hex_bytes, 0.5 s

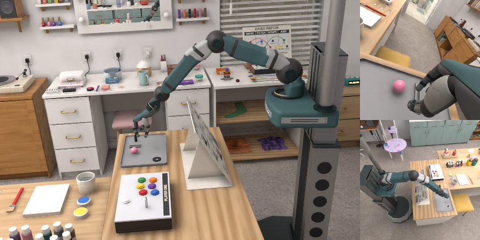R -226 807 1649, 0 99 -15, -94 5 33, 13, tips 15 27 124, 15 66 125, 6 43 75. Base. Camera 899, -2 41 91, 100 5 0

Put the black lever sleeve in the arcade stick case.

416AD17CC74E7F9947DE1800800800800800800800800800800800800
